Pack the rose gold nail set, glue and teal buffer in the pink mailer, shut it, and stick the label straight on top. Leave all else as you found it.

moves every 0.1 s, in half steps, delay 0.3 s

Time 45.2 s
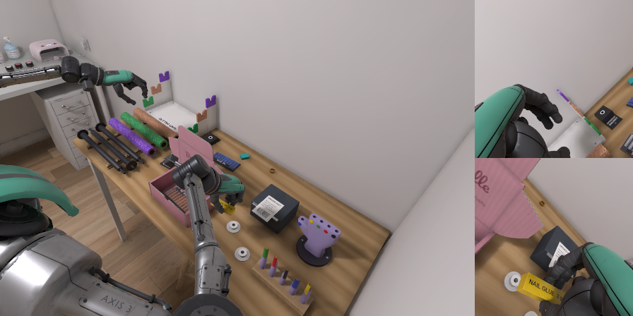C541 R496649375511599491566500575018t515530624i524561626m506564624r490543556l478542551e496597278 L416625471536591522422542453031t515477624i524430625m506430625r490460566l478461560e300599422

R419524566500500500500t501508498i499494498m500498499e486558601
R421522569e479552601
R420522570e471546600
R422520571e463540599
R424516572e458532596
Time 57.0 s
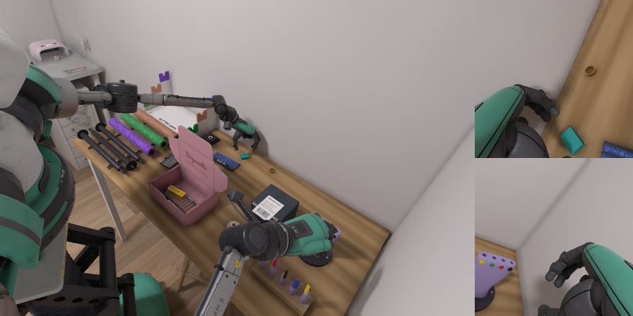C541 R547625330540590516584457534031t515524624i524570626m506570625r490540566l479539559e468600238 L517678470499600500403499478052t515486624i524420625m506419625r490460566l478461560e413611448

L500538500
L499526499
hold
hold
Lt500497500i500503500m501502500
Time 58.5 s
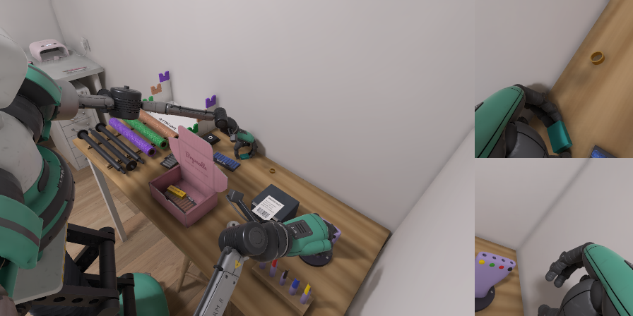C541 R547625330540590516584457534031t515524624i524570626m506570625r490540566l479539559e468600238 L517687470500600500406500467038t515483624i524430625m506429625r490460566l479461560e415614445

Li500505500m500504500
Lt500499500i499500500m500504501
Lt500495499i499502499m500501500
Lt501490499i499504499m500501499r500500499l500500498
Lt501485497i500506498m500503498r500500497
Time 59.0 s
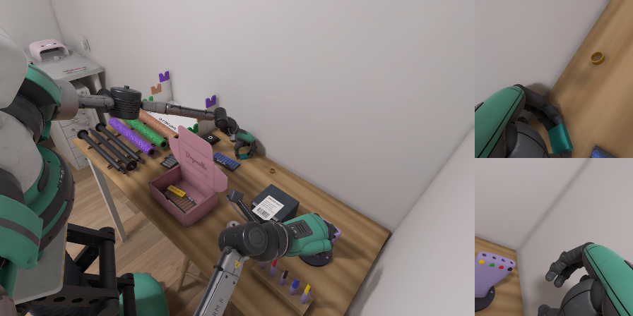C541 R547625330540590516584457534031t515524624i524570626m506570625r490540566l479539559e468600238 L517686470500600500406500467033t515482625i524435626m506434626r490460566l479461560e415614445

Ll501500497
Li499506499m500505499r500500497
L501504501r500500497l501500497
Lm499505498
Lt501486498r500500497l500500498
R501502501499498501500 L499500501r500499497l500500498
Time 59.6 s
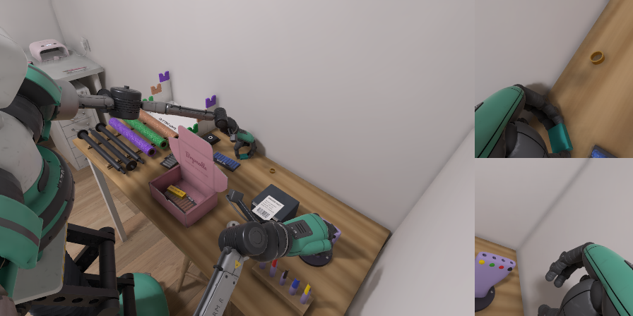C541 R547625330540590516584457534031t515524624i524570626m506570625r490540566l479539559e468600238 L517687470500600500406500467030t515480624i524436625m507434625r490460562l479461556e415614444

R503516500496488507500 L499474501
R504532501492478511500 L497442500501502499500r500499498l500499498
R506538500490472513500 L493412493501510496500
R506536500490470516500 L481402482501518493500
R506536500490470516500 L470400468501524490500t501487498r500499499l500499499e435466546
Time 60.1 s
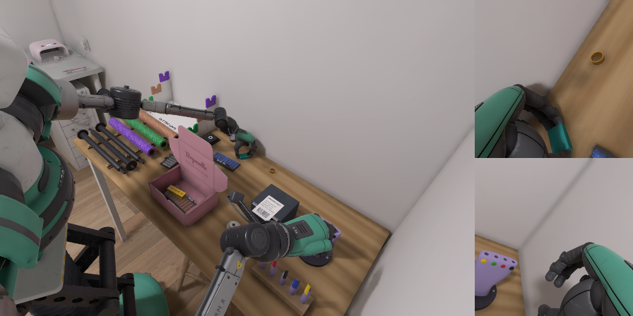C541 R548628330536592516583461539031t515524624i524570626m506570625r490540566l479539559e468599238 L517683470500600500406500467030t515480624i523435626m506434625r490460558l479461553e413612447

R506536500492472514500 L461406457501528487500
R506538500492472514500 L456410448501530487500
R504536501490472513500 L451414444500530489500r499499499l500499499
R503522500494482509500 L448418441500530489500
L450426443500528489500
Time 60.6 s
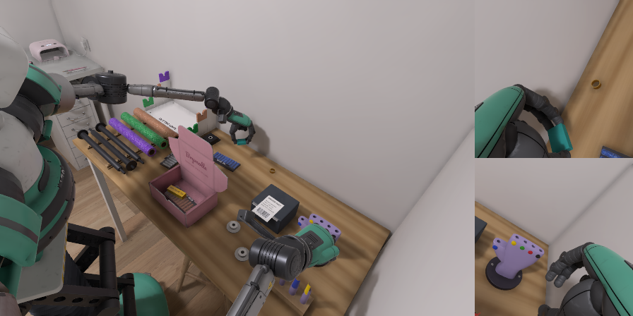C541 R549639330517598514572478565031t515524624i524570626m506570625r490540566l479539559e471599241 L510657462510599501401510488030t515480625i523435626m506434625r490458557l478459551e396605458

R499500499 L467452462500518494500
hold
L499498499
hold
B499500501
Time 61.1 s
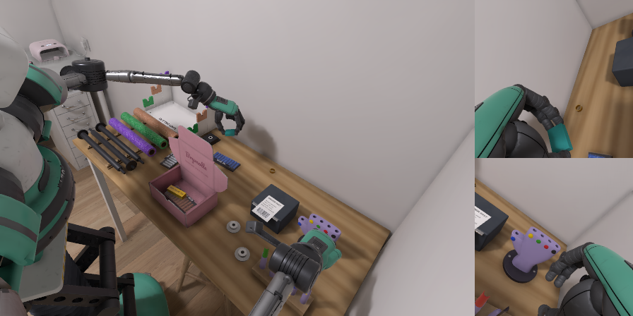C541 R549642330512598513568482572031t515524624i524570626m506570625r490540566l479539559e472600242 L500642451517598500402517506030t515480625i523435626m506434625r490458556l478458551e385599462

B496498508
B489495521
B481491537
B474487551
B468483562
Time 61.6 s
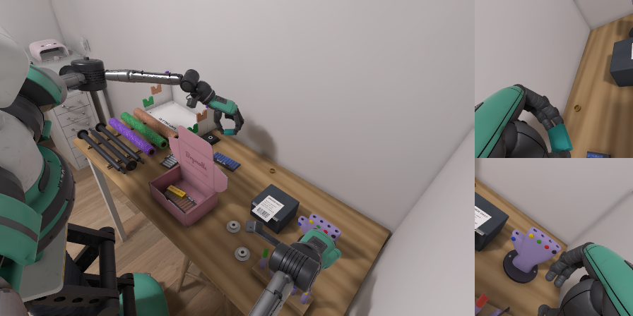C541 R548642333511598513566483573031t515524624i524570626m506570625r490540566l479539559e473600243 L497642453517599500401517503030t515480625i523435626m506434625r490458556l478458551e380599460

B465481570
B463480573
R502500499 B464481573
B466482568
B470484561
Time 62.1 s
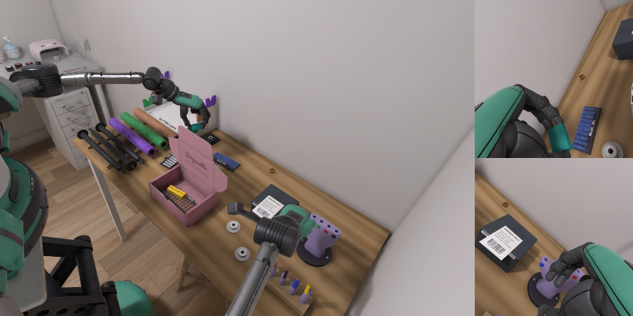C541 R533642354508598516548482586031t515524624i524570626m506570625r490540566l479539559e481600249 L456642459517599504403517481030t515480625i523435626m506434625r490458556l478458551e341599440

B475487550
B482491537
B489495521
hold
hold
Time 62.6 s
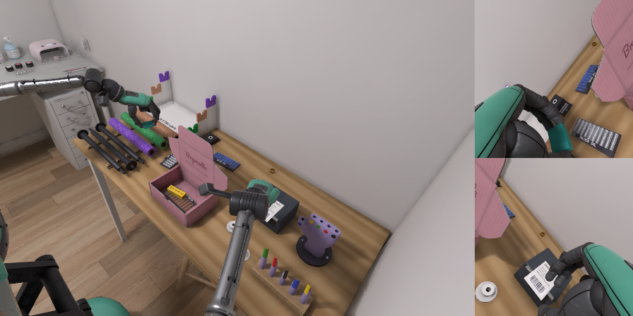C541 R516642369505598517529482594031t515524624i524570626m506570625r490540566l479539559e487600257 L419641456516599507409517462030t515480625i523435626m506434625r490458556l478458551e311599415

hold
hold
hold
hold
Lt500487498i500507498r500499500
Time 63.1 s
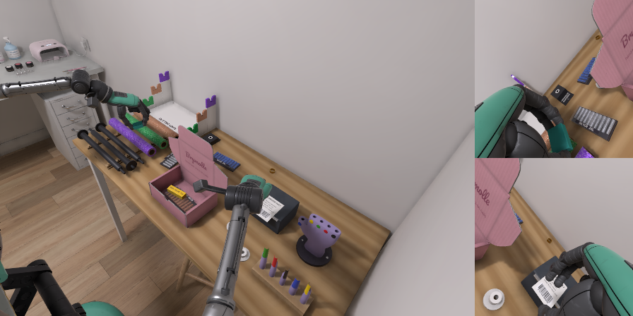C541 R515642371505598517528483594031t515524624i524570626m506570625r490540566l479539559e487600257 L417642456515599507410517460030t515480625i523435626m506434625r490458556l478458551e309599413

hold
hold
L518508460499502503500
L536514420497502505500
L547520402497502505500
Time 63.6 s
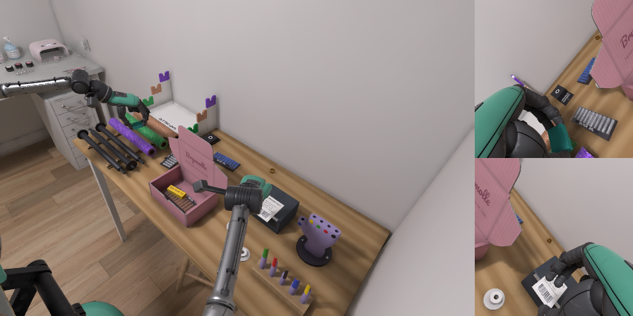C541 R515642370505598517528482594031t515524624i524570626m506570625r490540566l479539559e487600257 L417642456515599507410517460030t514480625i524436626m506434625r490457556l478458551e309599413

L552520404497504505500
L554524408498504507500
L554526410496502508500
L560528414496502506500e563524504
L565528417497504505500
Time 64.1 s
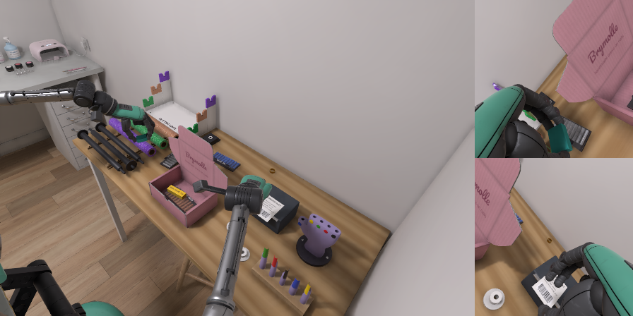C541 R515642370505598517528482594031t515524624i524570626m506570625r490540566l479539559e487600257 L427646436511599505408512462030t513480625i524436626m506434625r490457556l478458551e317604414

L569530424498504507500
L575532428498504507500t502487498m500505499
L580530437497504505500
L583530440497504505500
L587530443497502505500e597514474
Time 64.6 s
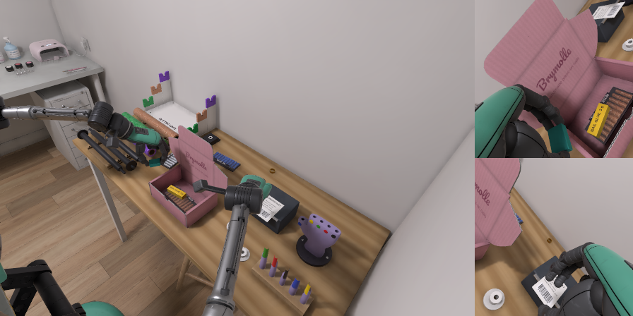C541 R515642370505598517528482594031t515524624i524570626m506570625r490540566l479539559e487600257 L444654414505600502407506464030t514480625i524436626m506434625r490457556l478458551e336612413

L581530447497502505500e592508471
L552518468
hold
hold
L496498501
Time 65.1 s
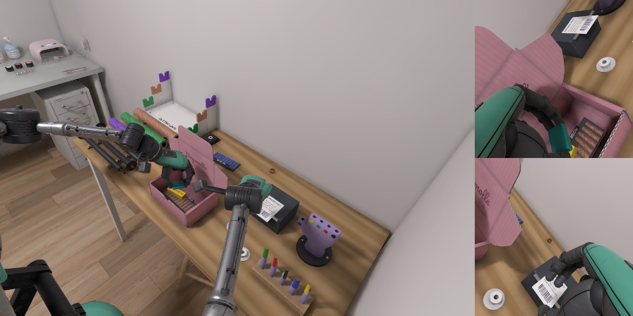C541 R515642370505598517528482594031t515524624i524570626m506570625r490540566l479539559e487600257 L465662399499600500406499467030t514480625i524436626m506434625r490457556l478458551e359615407

Lt503487498i498507498m500505498
hold
L504514505500502500500
L510540516500506500500
L511562520
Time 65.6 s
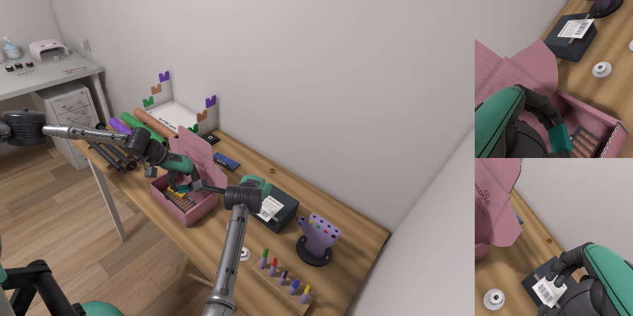C541 R515642370505598517528482594031t515524624i524570626m506570625r490540566l479539559e487600257 L466662399500600500406500467030t515480625i524436626m506434625r490457556l478458551e359616407

L506572513
L504570505
L501554502
L500534500t500493499i500503499m500502499
Lt499500500i500501500m500501500
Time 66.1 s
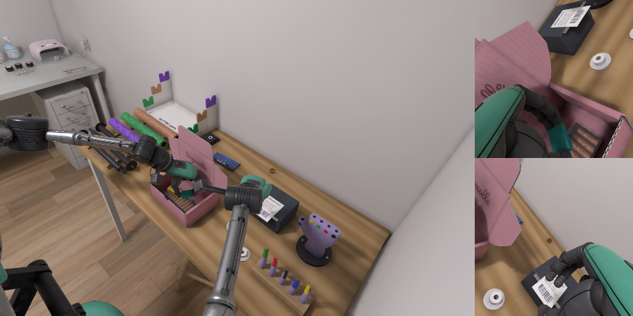C541 R515642370505598517528482594031t515524624i524570626m506570625r490540566l479539559e487600257 L468677402500600500405500470030t515480625i523435626m506434625r490457556l478458551e360620403

Lt500501500i500499500m500499500
L500498500t500502500i500498500m500498500
Lt501502500i500498500m500497500
Lt500502500i500497500m500497500
Li500495500m500496500r500501502l500501501
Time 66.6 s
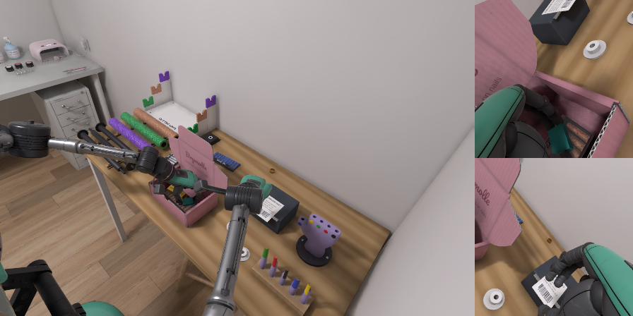C541 R515642370505598517528482594031t515524624i524570626m506570625r490540566l479539559e487600257 L468682402500600500405500470033t515482625i524434626m507433625r490457556l478458551e360622402

Lt500498500i500494500m500496500r500502504l500502504
Lt500496500i500496500r500501503l501503504
Lr500501506l501501505
hold
Lr500500504l500500503
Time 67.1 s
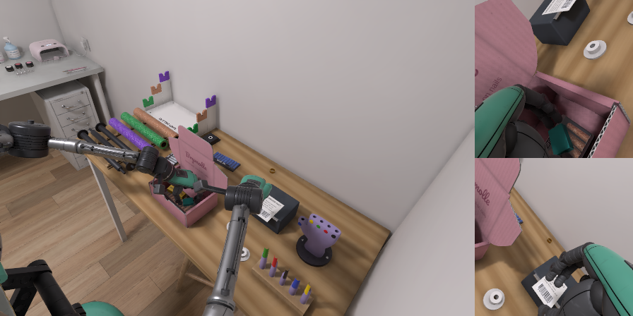C541 R515642370505598517528482594031t515524624i524570626m506570625r490540566l479539559e487600257 L468682402500600500405500470040t515483625i524428626m507428625r490459559l478460553e360622402

Lt500499500r500500502
Lr500500502l500500502
hold
R499498504503502508500t500501500i500499500m500499500 L500484500l501500501
R498496513506506519500t501506499i500497499m500497499r500500499 L497456499r500501501
R494494521510510528500t500502500i500497500m500498500r500500501 L494426494t500494500i500507500m500505500e492470522
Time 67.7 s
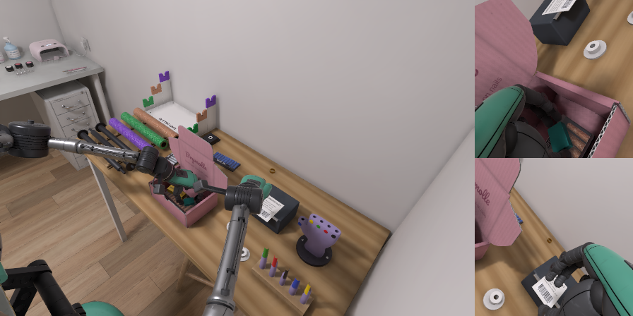C541 R515642370505598517528482594031t515524624i524570626m506570625r490540566l479539559e487600257 L468682402500600500405500470038t515480625i524427626m507427625r490459565l478461559e360622402

R494494525510512530500t500502500i500499500m500499500r500500501 L487408487497500499500
R494494525510512530500t500505499i500497499m500497499r500500499l500501499 L472404492492496494500t500494499m500505500
R494494525511512532500t500501500i500499500m500499500r500500499l500501500 L455412505482490489500i500503499m500501500
R494494525513512532500t500503500i500498500m500498500 L443422519474486486500t500493498i500504499m500503499r500500498l500500499
R494494527512512530500t500498501i500500501m500500501r500500501l500500501 L436428530471484482500t499500500i500501500m500501500r500499500l500500501
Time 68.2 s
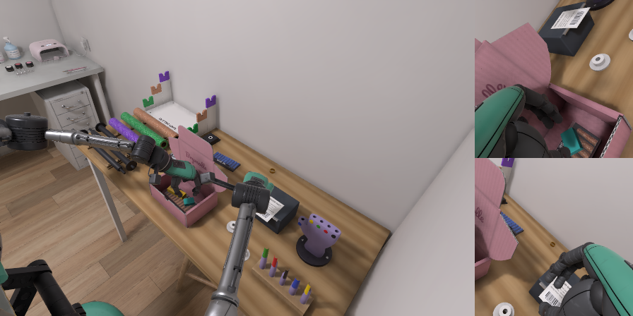C541 R514641375487596524538483591025t515527624i524567625m506568625r490540566l479539559e487602261 L466666400501600499405501469027t516475625i524433626m507431625r490460566l479461559e356616407

R494494525510512530500t500502500m500499500 L434430535471484482500t500497499i500502499m500503499r500500499l500500499
R494494525511510532500t500498500 L432432537471484482500t500494499i499503499m500504499r500500497l500500497e408480514
R493496523511512532500 L434436541471484482500t500502500i500498500m500500501r500500501l501500500e410476509
R494496525512512530500 L436442549471484482500t500504501m500499501
R494496525512512530500m500501500 L444450559471484482500r500500502l500500502
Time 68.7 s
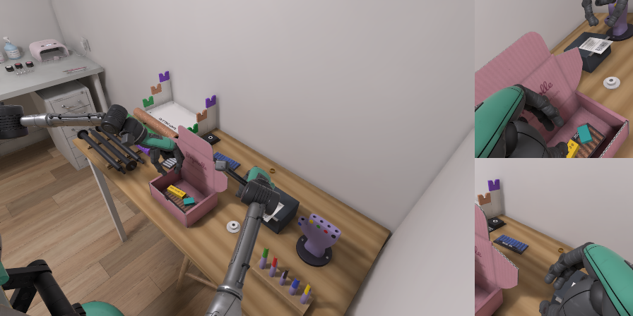C541 R511639382463586536552487585021t515530624i524566626m506566625r490540566l479539560e486606266 L451646406517596478410506456019t515470623i524437625m507435625r490460565l478461559e334613413

R492498526510510530500 L455460572471484484500t500502501l500500501
R493498523510512530500 L469474582472484484500
R495498523511512532500 L481490589473482482500
R495500516508510525500 L493508591473482482500
R499498509504504511500 L503522592473484482500
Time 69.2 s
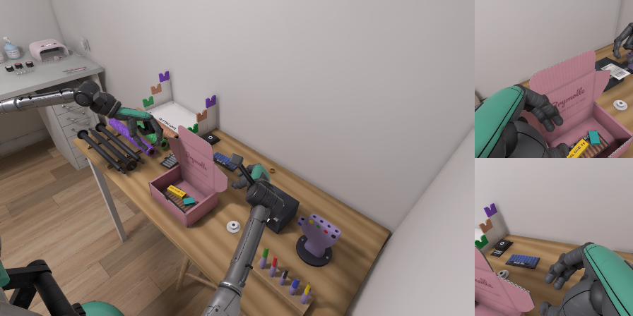C541 R509637389445568548562495578023t515528624i524566626m506566625r490540566l479539560e485611270 L438632420536584459419506441023t515472624i524434625m507434625r490460566l479461559e317609412

L511532589473484482500
L517538589473482482500
L517534568479486488500
L509518533490492495500
hold
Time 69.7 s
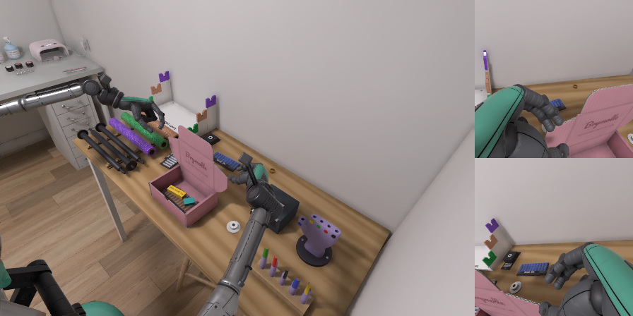C541 R508637393439558554566500575023t515528624i524566626m506566625r490540566l479539560e484612272 L439635444556564447430502429023t515472624i524434625m507434625r490460566l479461560e322615411

hold
hold
L500500500500500500500
R497502503 L501502497
R480512509503504501500 L511512484500498500500
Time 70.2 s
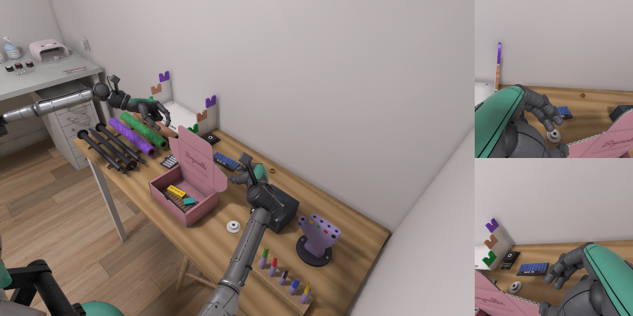C541 R508637392439558554566500575023t515528624i524566626m506566625r490540566l479539560e484612272 L441638450561557446434500425023t515472624i524434625m507434625r490460566l479461560e325617410

R463524517e499504496 L521526470500494500500
R461530522500504500500 L526530466e499508496
R467526526 L526526470
R469528527 L528524476
R472524524 L528526478
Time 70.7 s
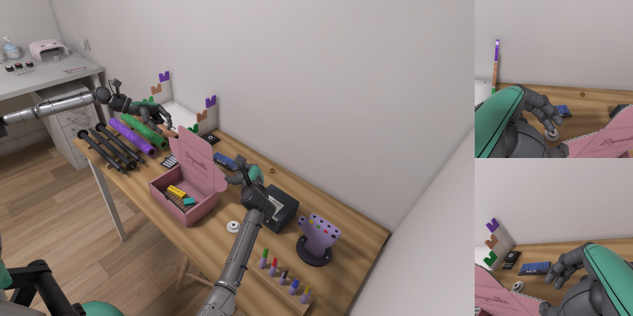C541 R503640395440557556568500574023t515528624i524566626m506566625r490540566l479539560e484613272 L444642446562557447435500424023t515472624i524434625m507434625r490460566l479461560e325618409

R484516514 L518516485
hold
hold
Rt500502500i500496500m500498500 Lt500497500i500502500m500503500
Rt500504500i500494500m500495500 Lt500495500i500504500m500505500
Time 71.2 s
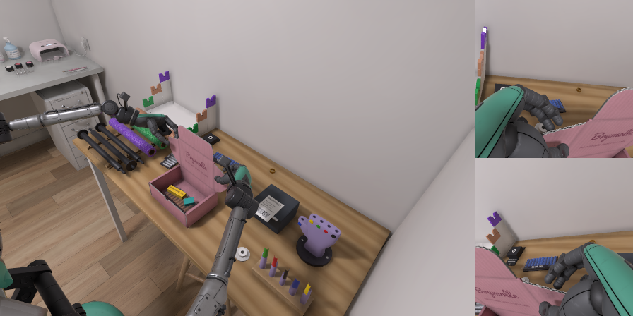C541 R497646401440557556568500573023t515528624i524566626m506566625r490540566l479539560e483616275 L450648441563557447436500424023t515472624i524434625m507434625r490460566l479461560e328620409

Rt500504500i500494500 Lt500495500m500505500
Rt500504500i500494499m500495500 Lt500495500i500504500m500505500
Rt500504500i500494499m500495500 Lt500496500i500504500m500505500
Ri500495500m500495500 Lt500496500i500504500m500505500
Rt500504500i500496500m500495500 Lt500496500i500504500m500505500
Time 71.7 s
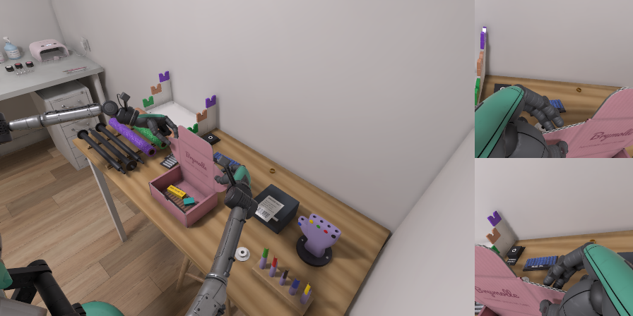C541 R497646401440557556568500573015t515531624i524560626m506562625r490540566l479539560e483615275 L449648441563557447436500424014t515468624i524438625m507439625r490460566l479461560e328620409

Rt500504500i500496500m500495500 Lt500496500i500504500m500506500
Rt500504500i500496500m500495500 Lt499495500i500505500m500505500
Rt500504500m500496500 Lt499499500i500505500m500501499
Rt500503499i499498499m500498499 Lt500500499i500505500
Rt501512496i498495498m499495497r500500498l500500498 Lt501491497i499502499m499506497r500500499l500500499
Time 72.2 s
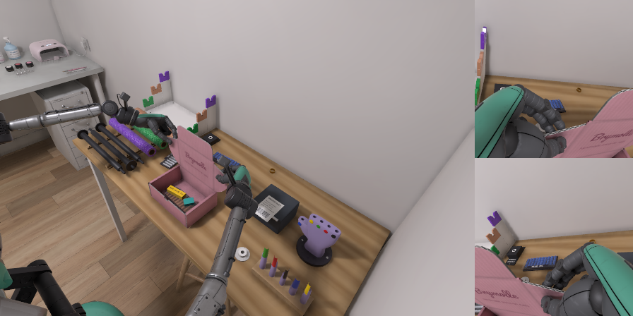C541 R497646401440557556568500573002t515537624i524553625m506554625r490540566l479539560e483615275 L449648441563557447436500424002t516462625i524444625m507446626r490460566l479461560e328620409

Rt502519492i498492496m499492495r500500497 Lt502482494i498505497m499510496r500500497l500500497
Rt502520492i498491496m499491495r500500497l501500497 Lt502476491i498508496m499512495l501500497
Rt502520492i498490496m499490495r500500497 Lr500500497
Rr500500497l501501498 Lm498512494r500500497l501499498
Rr500500497l501500498 Ll500500498
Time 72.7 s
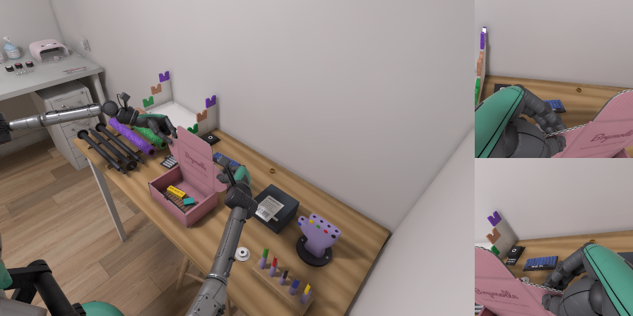C541 R497646401440557556568500573000t515539624i524552625m506552625r490540564l478539558e483615275 L449648441563557447436500424000t515460624i523447625m507447626r490460564l479461558e328620409

Rr500500497l500500498 Li497508496r500500497l500500498
Lr500500497l500500498
R497500499500502500500r500501497l500500498 L499500498500498500500
R494500496500514500500 L496500495500484500500r500499498l500499498
R488500489499526498500i497490496l500501498 L490500489500472500500
R482500485500532500500 L488502483500468500500
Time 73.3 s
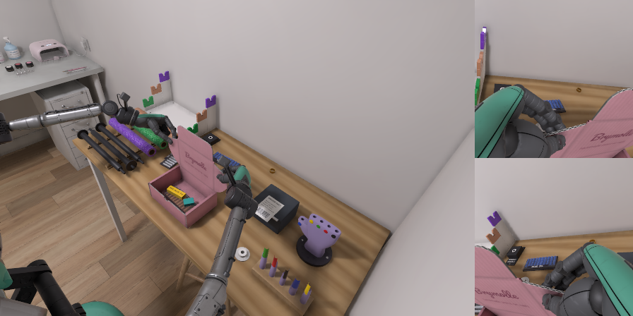C541 R497646401440557557569500572000t515539624i524551625m505552625r490540559l479540554e483615275 L449648441563558448436500423000t515460624i523447625m507447626r490460559l479460553e328620409

R479500488500532500500r499501499 L489502480499468498500i499508497r500499498l500499499
R480500492500534500500 L492502482499466498500
R481500494502538499500r500501499l500501499 L494502481499462498500
R479502494503540501500 L495502479499460498500m498514493r499498499
R477502495503540501500 L497504478499460498500
